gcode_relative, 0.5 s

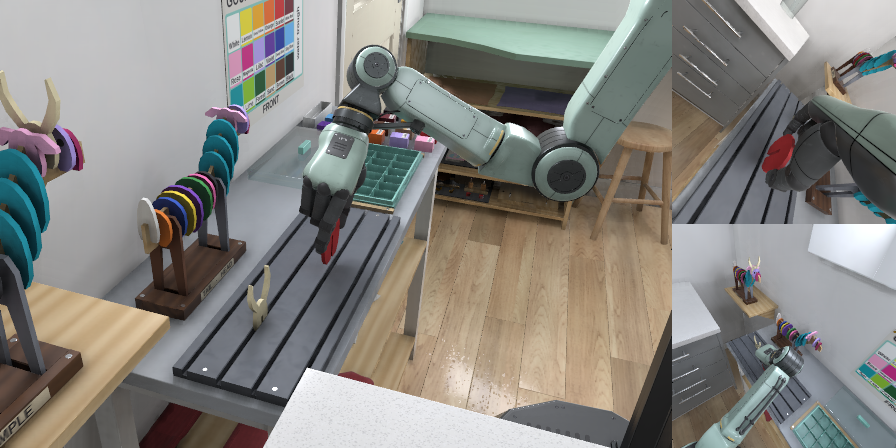R 555 165 71, 15 1 -99, 9 100 3, 43, tips 19 13 149, 20 98 150, 8 53 81, -13 48 73. Base. Camera 343 1002 580, 21 -84 -50, -97 -26 3

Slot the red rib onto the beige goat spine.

G91 G1 X23.4 Y8.1 Z66.8 A-0.2 B0.0 C-19.7 S28.1
M100 (middle) 0.0 1.1 -4.3
M100 (ring) 0.0 1.9 -2.9
